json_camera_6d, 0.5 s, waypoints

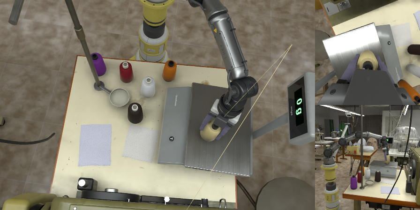R 176 87 884, -18 54 82, -86 -49 13, 49. Camera 1013, 5 -35 -94
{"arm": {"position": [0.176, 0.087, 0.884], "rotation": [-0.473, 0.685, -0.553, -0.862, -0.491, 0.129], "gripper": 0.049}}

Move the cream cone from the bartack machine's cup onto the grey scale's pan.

{"arm": {"position": [0.175, 0.090, 0.893], "rotation": [-0.473, 0.681, -0.558, -0.862, -0.490, 0.133], "gripper": 0.077}}
